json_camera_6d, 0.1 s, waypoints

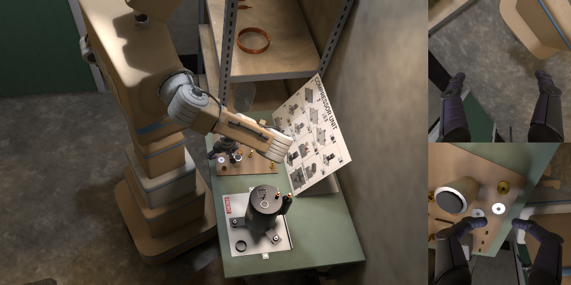R 29 56 1566, -10 40 91, -93 29 -23, 40, tips 0 -28 130, 0 28 130. L -385 -182 1939, -1 47 88, -26 85 -46, 126, tips 0 74 146, 0 -73 147. Base. Camera 2181, 4 -55 -84
{"right": {"position": [0.029, 0.056, 1.566], "rotation": [0.357, 0.870, -0.341, -0.928, 0.290, -0.233], "gripper": 0.040, "thumb": [0.000, -0.028, 0.130], "index": [0.000, 0.028, 0.130]}, "left": {"position": [-0.385, -0.182, 1.939], "rotation": [0.965, 0.234, -0.115, -0.261, 0.850, -0.458], "gripper": 0.126, "thumb": [0.000, 0.074, 0.146], "index": [0.000, -0.073, 0.147]}, "base": [0.000, 0.000, 0.000]}

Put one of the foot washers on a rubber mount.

{"right": {"position": [0.029, 0.057, 1.568], "rotation": [0.362, 0.868, -0.341, -0.927, 0.296, -0.231], "gripper": 0.039, "thumb": [0.000, -0.028, 0.130], "index": [0.000, 0.028, 0.130]}, "left": {"position": [-0.384, -0.182, 1.939], "rotation": [0.965, 0.233, -0.118, -0.261, 0.849, -0.460], "gripper": 0.126, "thumb": [0.000, 0.075, 0.146], "index": [0.000, -0.074, 0.147]}, "base": [0.000, 0.000, 0.001]}
